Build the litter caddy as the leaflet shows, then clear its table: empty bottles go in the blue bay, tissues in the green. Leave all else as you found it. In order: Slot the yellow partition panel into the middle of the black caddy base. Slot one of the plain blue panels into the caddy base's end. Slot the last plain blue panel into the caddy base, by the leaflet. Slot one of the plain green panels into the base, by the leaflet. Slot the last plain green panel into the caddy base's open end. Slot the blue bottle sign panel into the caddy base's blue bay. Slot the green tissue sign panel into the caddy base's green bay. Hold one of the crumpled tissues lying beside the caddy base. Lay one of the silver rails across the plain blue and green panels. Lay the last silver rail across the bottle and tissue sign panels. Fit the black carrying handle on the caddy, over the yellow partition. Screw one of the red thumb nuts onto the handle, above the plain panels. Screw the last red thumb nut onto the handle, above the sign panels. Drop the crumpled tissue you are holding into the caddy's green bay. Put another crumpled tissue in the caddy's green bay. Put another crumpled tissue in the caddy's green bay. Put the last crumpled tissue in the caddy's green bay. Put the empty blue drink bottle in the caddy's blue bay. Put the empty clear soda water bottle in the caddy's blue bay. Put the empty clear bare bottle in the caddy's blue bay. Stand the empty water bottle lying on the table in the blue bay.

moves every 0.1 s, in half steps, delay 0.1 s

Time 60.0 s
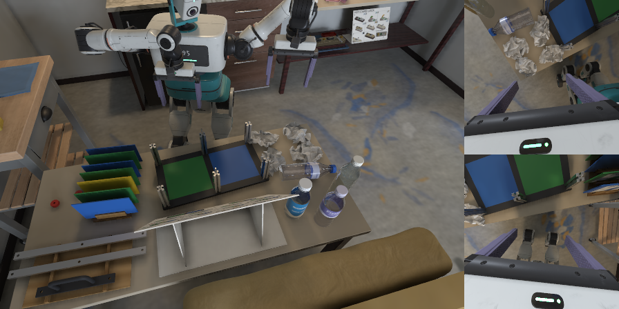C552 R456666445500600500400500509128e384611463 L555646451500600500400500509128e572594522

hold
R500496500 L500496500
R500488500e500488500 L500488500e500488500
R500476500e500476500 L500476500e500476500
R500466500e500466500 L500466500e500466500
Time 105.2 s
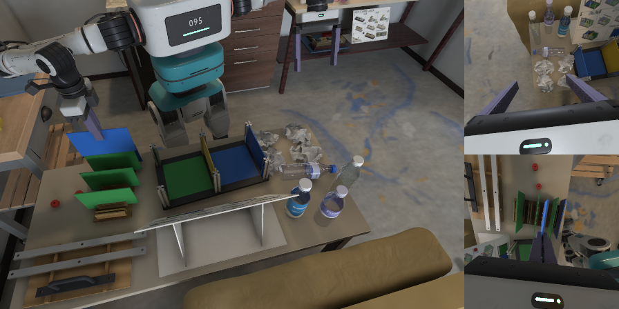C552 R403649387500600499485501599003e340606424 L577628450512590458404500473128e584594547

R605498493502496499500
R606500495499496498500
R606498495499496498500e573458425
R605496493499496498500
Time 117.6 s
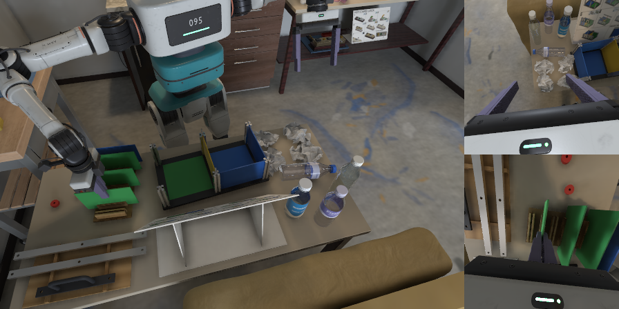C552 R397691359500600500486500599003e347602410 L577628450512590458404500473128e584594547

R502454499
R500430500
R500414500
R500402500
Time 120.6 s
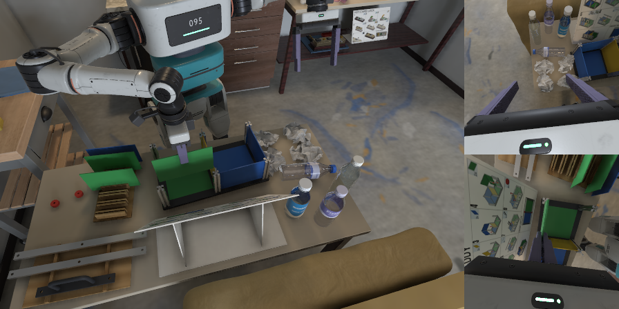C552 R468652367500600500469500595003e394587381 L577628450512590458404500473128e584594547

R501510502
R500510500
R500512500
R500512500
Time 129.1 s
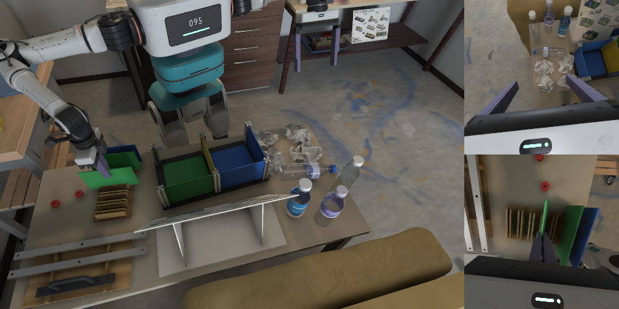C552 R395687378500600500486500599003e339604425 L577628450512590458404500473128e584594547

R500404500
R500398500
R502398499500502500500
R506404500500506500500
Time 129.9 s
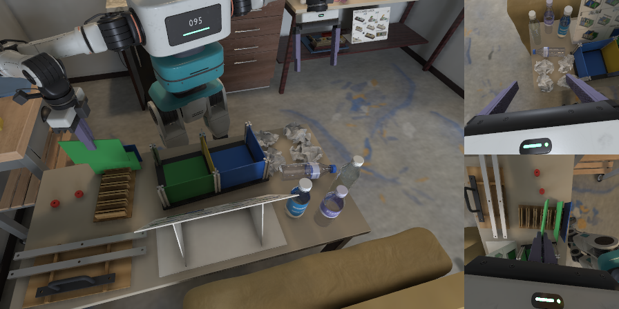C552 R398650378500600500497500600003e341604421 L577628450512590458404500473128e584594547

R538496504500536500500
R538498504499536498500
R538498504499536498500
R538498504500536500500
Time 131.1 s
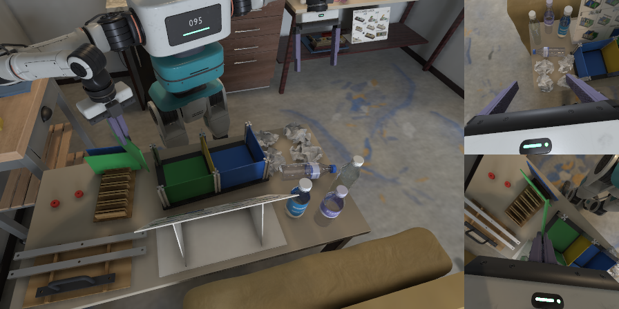C552 R424647381500600500571500570003e354597402 L577628450512590458404500473128e584594547

R538496504499536498500
R539498506501536497500
R538500504500536500500
R534508503500532500500
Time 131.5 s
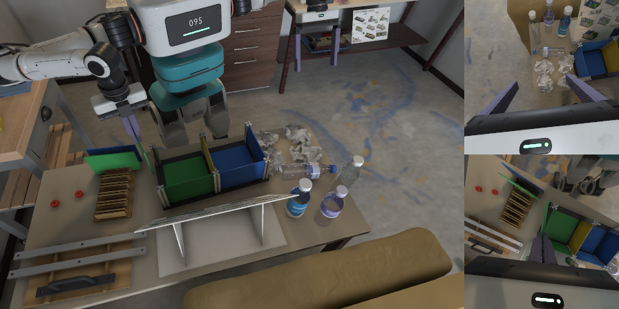C552 R433646382501600500588499548003e360593397 L577628450512590458404500473128e584594547

R522528502500522500500
R512546502500512500500
R504544500
R502532499
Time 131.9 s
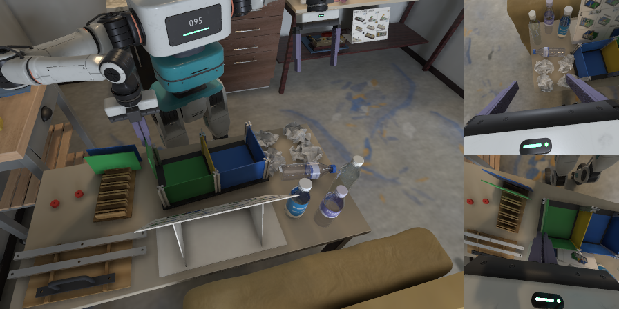C552 R438652382500600500595500532003e364593394 L577628450512590458404500473128e584594547

R500516500
R500506500
hold
hold
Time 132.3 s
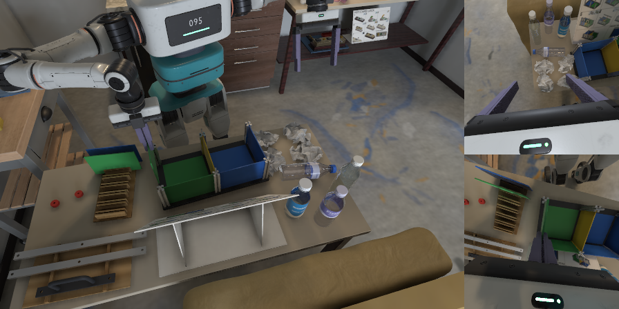C552 R438657382500600500595500531003e364595394 L577628450512590458404500473128e584594547

hold
R498502501
R498506501
R500510500
R500510500
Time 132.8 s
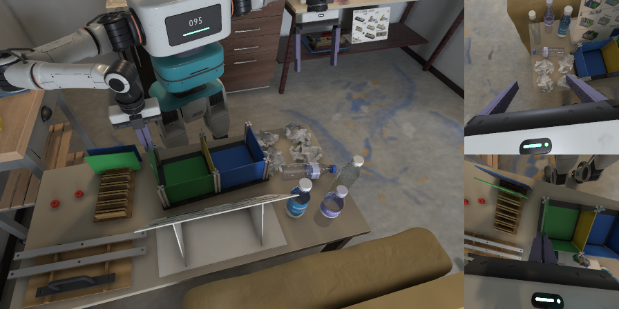C552 R438658382500600500595500532003e364595394 L577628450512590458404500473128e584594547

R500510500
R500510500
R499508498
R500508500
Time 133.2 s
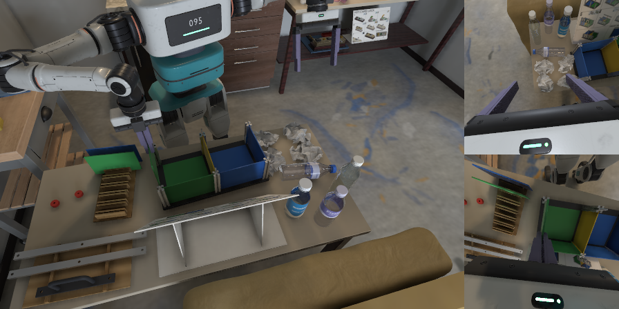C552 R438660382500600500595500532003e364596394 L577628450512590458404500473128e584594547

R500508500
R500510500
R500510500
R500508500
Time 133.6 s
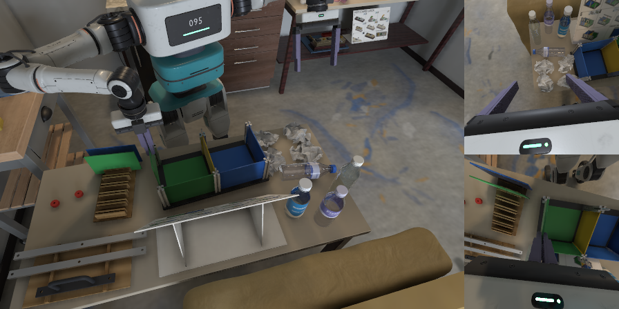C552 R438662382500600500595500532003e364596394 L577628450512590458404500473128e584594547

hold
hold
hold
R500514500
R500530500
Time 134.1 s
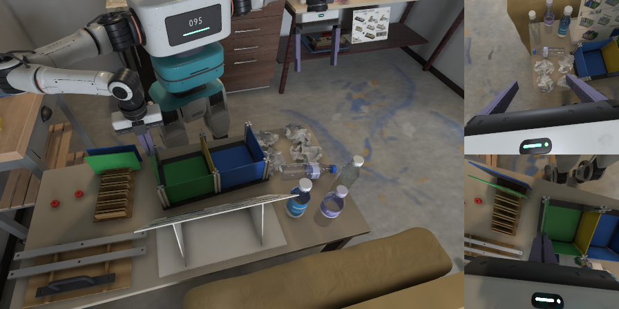C552 R438663382500600500595500532003e364597394 L577628450512590458404500473128e584594547

R500546500
R500556500
R500558500
R500558500e504510498
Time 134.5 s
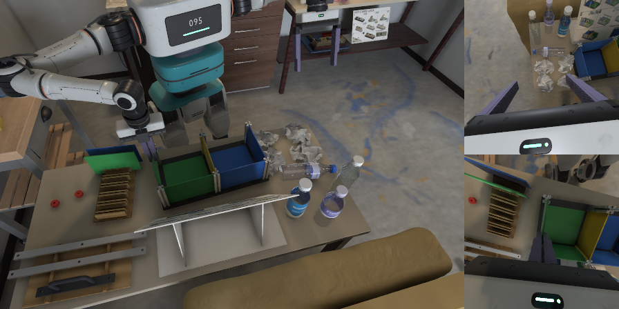C552 R438672382500600500595500532003e364599393 L577628450512590458404500473128e584594547

R500554500e505506496
R500548500
R500536500
R500524500
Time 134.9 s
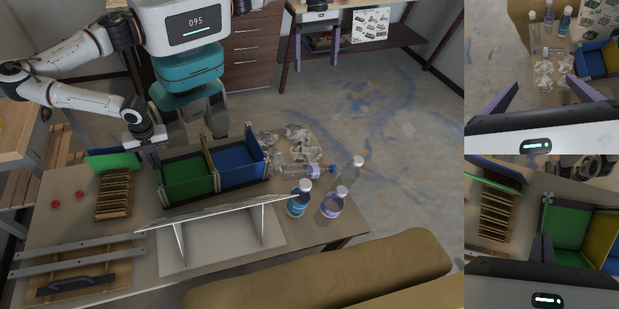C552 R438685382500600500595500532003e365601393 L577628450512590458404500473128e584594547

R500516500
R498512501
R500506500
R500502500
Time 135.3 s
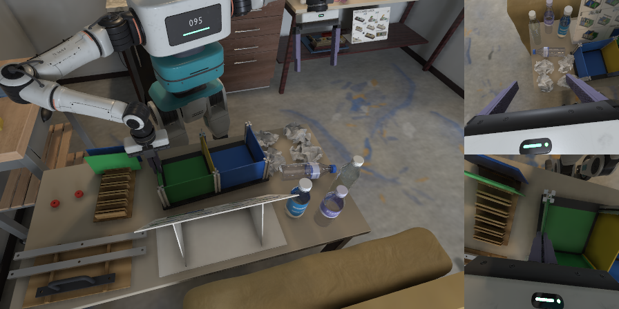C552 R438689382500600500595500532003e366603392 L577628450512590458404500473128e584594547

hold
hold
R500500500500502500521
hold
R500500500500500500500
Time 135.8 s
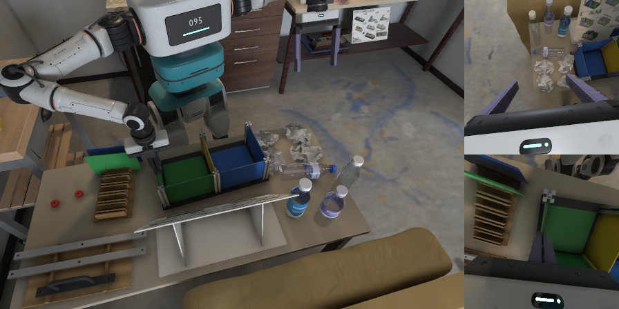C552 R438689382500600500595500531003e366603392 L577628450512590458404500473128e584594547

hold
hold
hold
hold
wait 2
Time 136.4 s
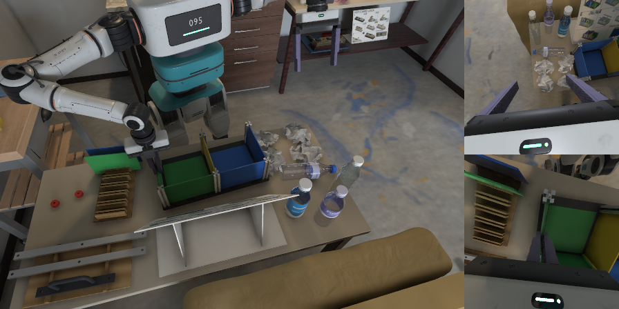C552 R438689382500600500595500531018e366603392 L577628450512590458404500473128e584594547

hold
hold
hold
hold
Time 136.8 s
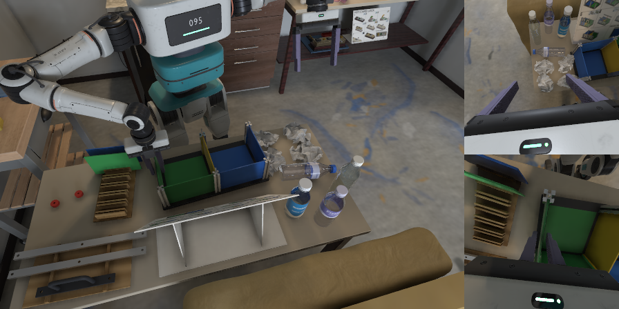C552 R438689382500600500595500531024e366603392 L577628450512590458404500473128e584594547

R500486500
R500472500
R502456499
R500444500
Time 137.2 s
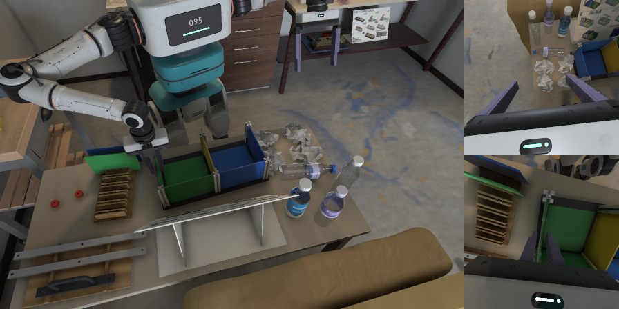C552 R438687382500600500595500531024e365602393 L577628450512590458404500473128e584594547

R500440500
R500446500
R500460500
R500474500
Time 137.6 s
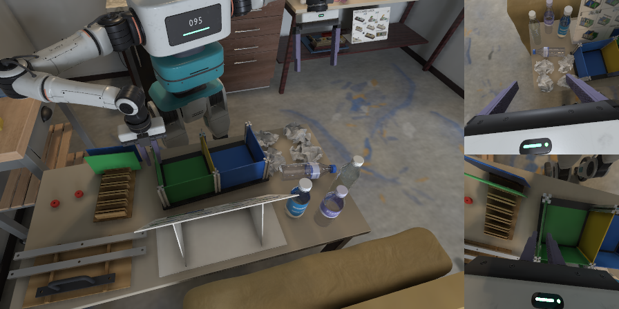C552 R438675382500600500595500531024e364599394 L577628450512590458404500473128e584594547

hold
R500498500
hold
hold
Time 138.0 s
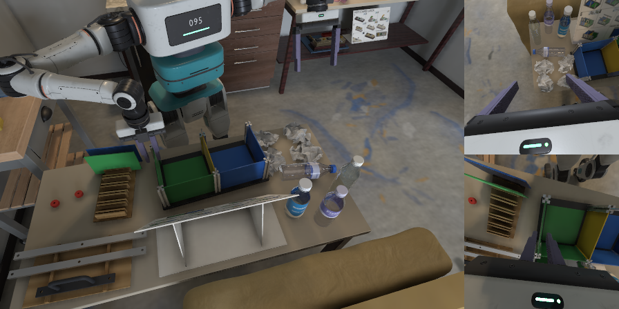C552 R438671382500600500595500531024e364599394 L577628450512590458404500473128e584594547

hold
B496500495
B487500481
L498498501 B475501464
R495498504 B468501454
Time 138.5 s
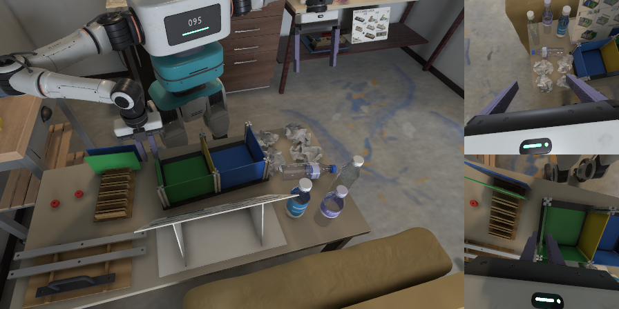C552 R435671384500600500596500529024e360599398 L575629449511590458403500475128e584594546

R495498504 L496498502 B468501456
B477501468
L504502498
R505502496
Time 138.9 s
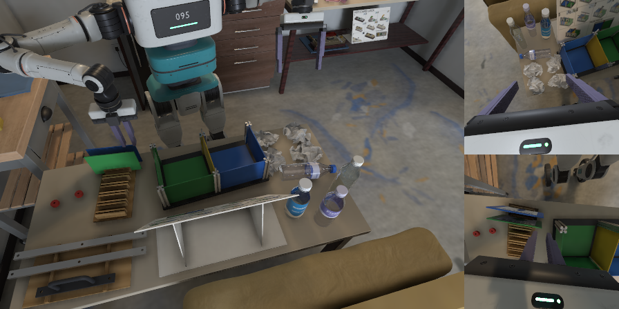C552 R413670399501600500599499517024e342599422 L561628446506590457401501488128e583594540

hold
L500500500
hold
hold
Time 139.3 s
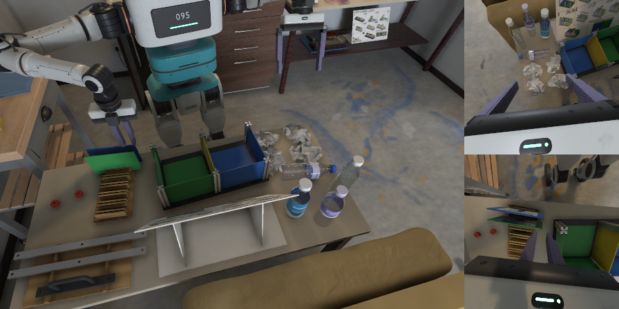C552 R414671399500600500599500517024e342599421 L562628445506590457401500488128e583594540

hold
R498486501500498500503
R496474502500492500500
R490480502500482500500
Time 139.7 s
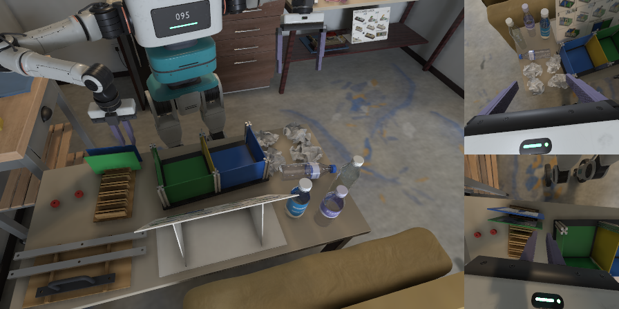C552 R414670399500600500599500517024e342598422 L562628445506590457401500488128e583594540

R484494504500470500500
R483500505500464500500
R481500506500464500500
R481500506500462500500
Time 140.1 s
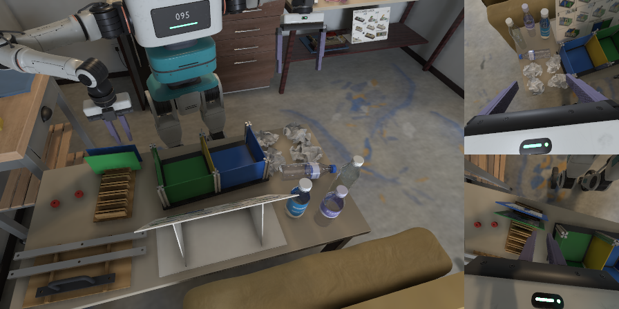C552 R411667400500600500593500537027e339598424 L561628445506590457401500488128e583594540

R481500506500462500500
R481500506500462500500
R481500506501462502500
R482500508501464502500
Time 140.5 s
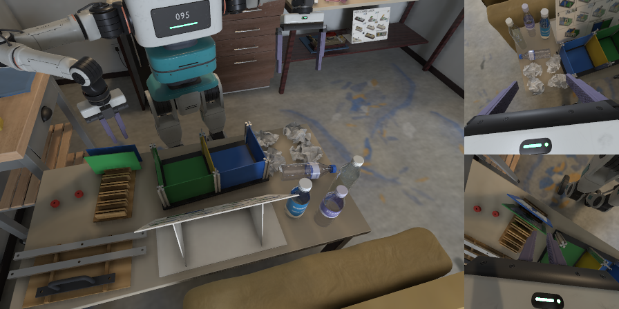C552 R406667401501600500579500562027e336599428 L561628445506590457401500488128e583594540

R481500506500464500500
R481500506500462500500
R479500507500462500500
R481500506502462499500
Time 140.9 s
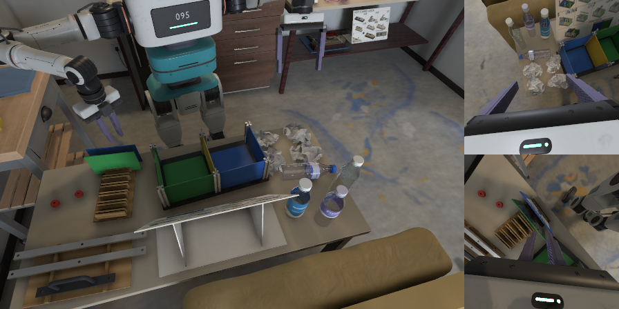C552 R402667402500600500558500582027e333600432 L561628445506590457401500488128e583594540

R481500506502462499500
R481500506500462500500
R481500506500464500500
R481500506500464500500
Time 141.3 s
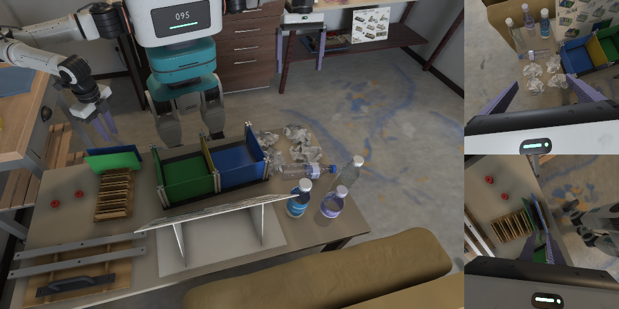C552 R398667404500600500532500595027e330600437 L561628445506590457401500488128e583594540

R481500506500462500500
R481502506501462502500
R481508506501464502500
R483528507500470500500
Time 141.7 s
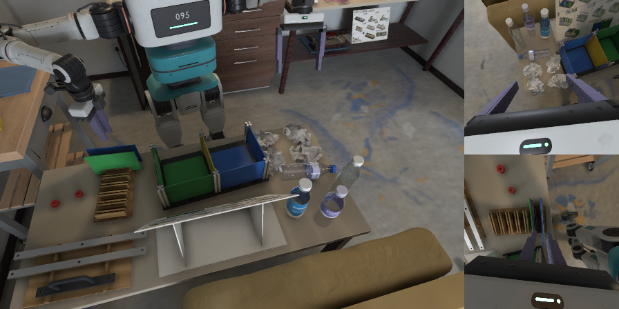C552 R393667405500600500504500600027e328601441 L561628445506590457401500488128e583594540

R487546505500476500500
R494544502500486500500
R498534501
R500520500
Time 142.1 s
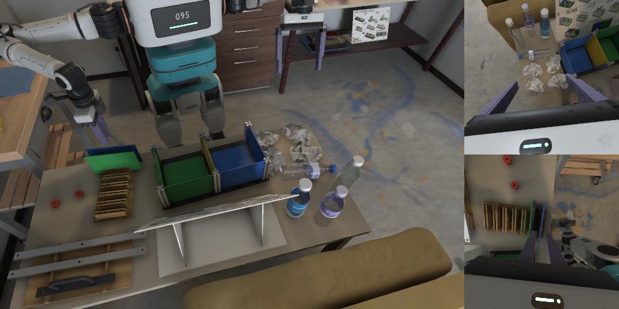C552 R391675406500600500485500599027e326601444 L561628445506590457401500488128e583594540

hold
R500500500
hold
R500502500
R500516500
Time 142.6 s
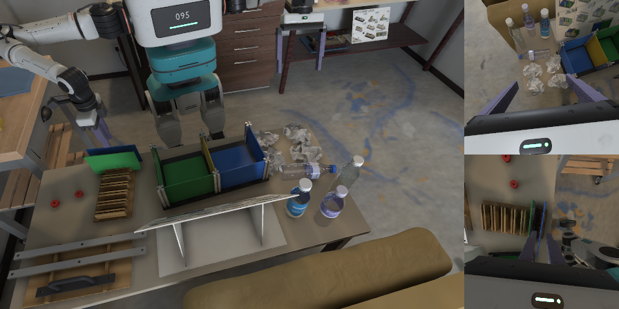C552 R391677406500600500485500599027e326602444 L561628445506590457401500488128e583594540

R500534500
R500544500
R500546500
R500540500
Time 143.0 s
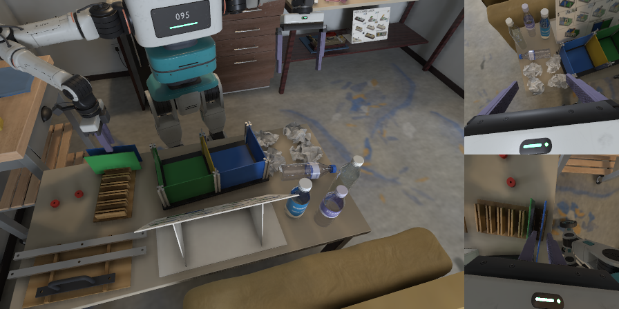C552 R391685406500600500486500599027e327602443 L561628445506590457401500488128e583594540

R500532500498500501473
R500520500
R500508500
R500502500
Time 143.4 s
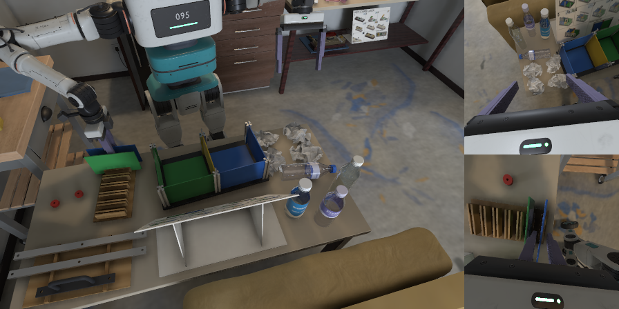C552 R391691406500600500486500599023e328603441 L561628445506590457401500488128e583594540

hold
hold
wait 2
R502482499
R502460499
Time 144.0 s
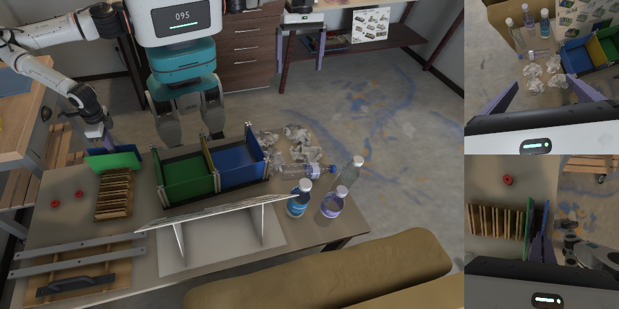C552 R391691406500600500486500599003e328603441 L561628445506590457401500488128e583594540

R500434500
R500416500
R500402500
R500396500
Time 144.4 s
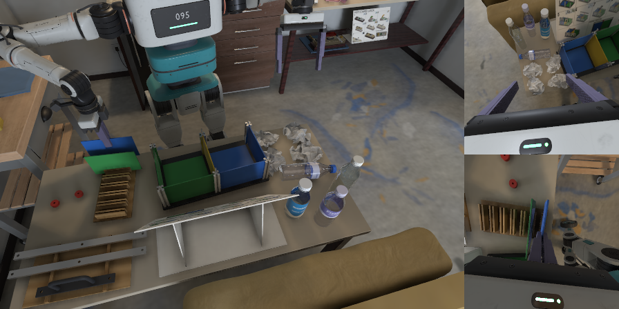C552 R391678406500600499486501599003e326601444 L561628445506590457401500488128e583594540

R504396500
R514404503
R537424506
R563448511502498499500e535480438 Le498500501
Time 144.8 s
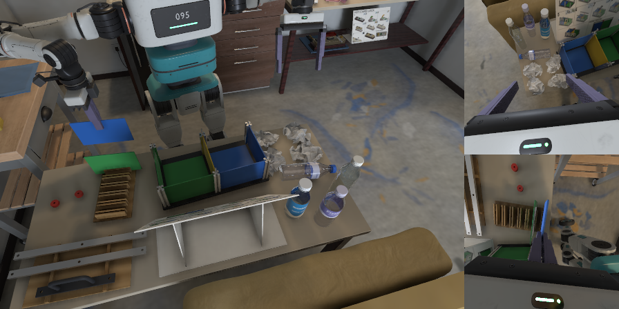C552 R392655406500600499486501599003e327600442 L561628445506590457401500488128e583594540

R584472515502496499500e548472428
R598490518500494500500e560466421
R605498519e574470417
R605498519499496498500e581474423
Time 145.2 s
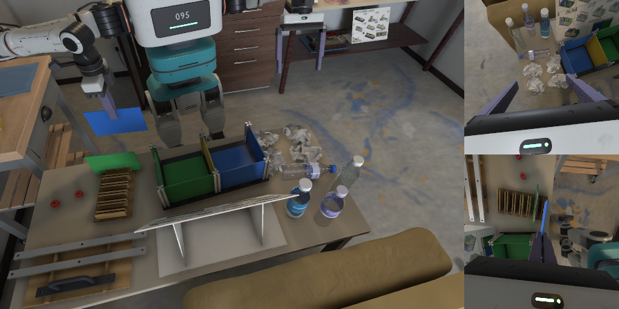C552 R406648409499600500484500599003e338594426 L561628445506590457401500488128e583595540

R606498521501494497500e590472430
R605498519501494497500
R605496519499496498500
R605498519499496498500
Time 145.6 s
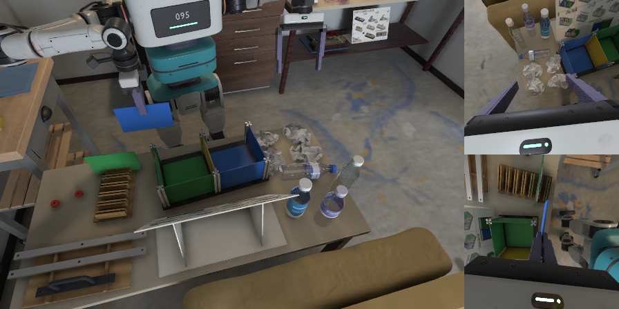C552 R432647414499600500479500598003e358588410 L561628445506590457401500488128e583594540

R605498517499494498500
R605498517
R603496520501496497500e604482485
R603496520499494498500
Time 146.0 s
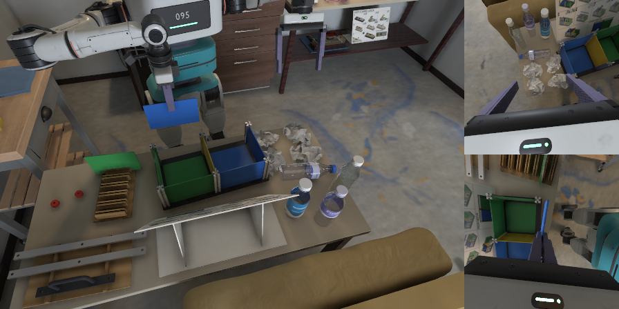C552 R456647418499600500476500597003e383585402 L561628445506590457401500488128e583594540

R605496519499494498500
R605498519499494498500
R603498518499494498500
R598500518
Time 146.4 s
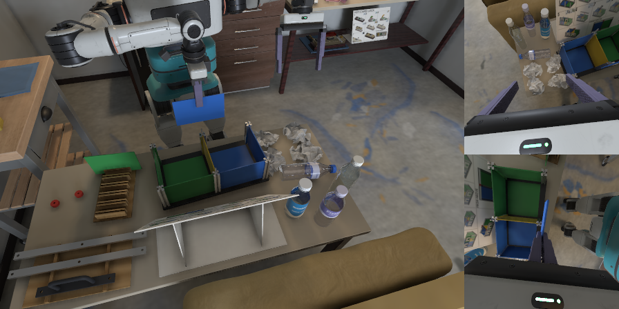C552 R479646423499600500472500596003e407582402 L561628445506590457401500488128e583594540

R582508516499496498500
R560516510
R534524503
R513528499
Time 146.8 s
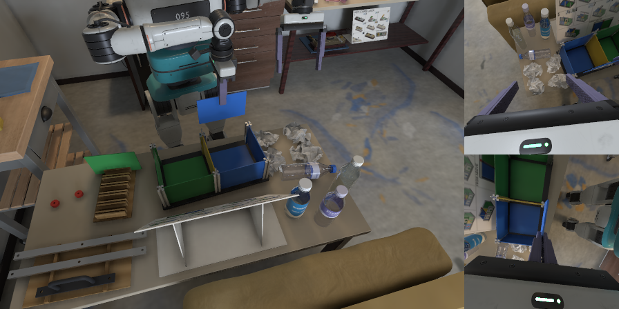C552 R497648427499600500469500595003e425583407 L562628445506590457401500488128e583594540

R503518501
hold
hold
hold
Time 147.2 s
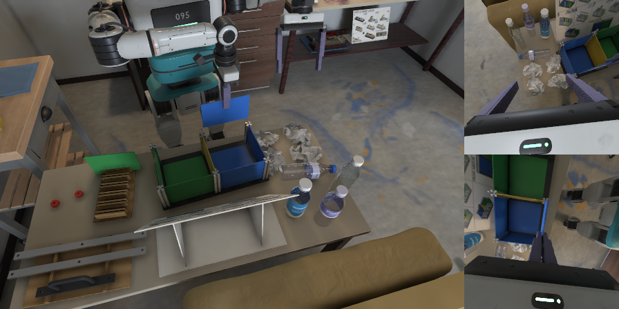C552 R499652427500600500469500595003e427585407 L561628445506590457401500488128e583594540

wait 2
R499502498
R497508499500498500500
R498510501
R498510501
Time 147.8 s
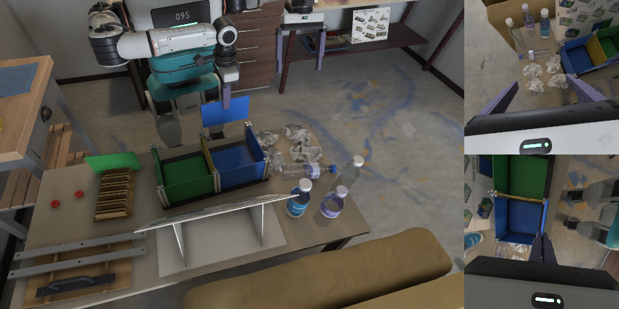C552 R498653427500600499469500595003e426585407 L561628445506590457401500488128e583594540

R500512500
R500512500
R501510502
R501510502
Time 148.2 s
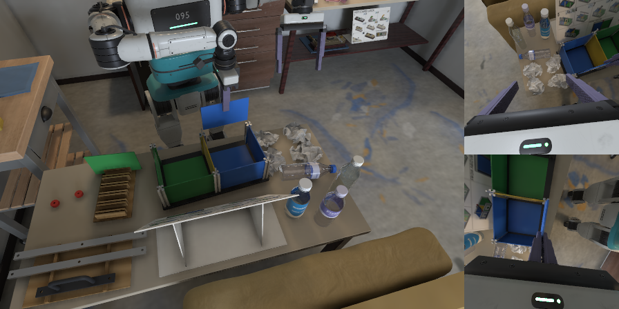C552 R498655427500600499468500595003e426587406 L561628445506590457401500488128e583594540

R500510500
R500510500
R500510500
R500510500
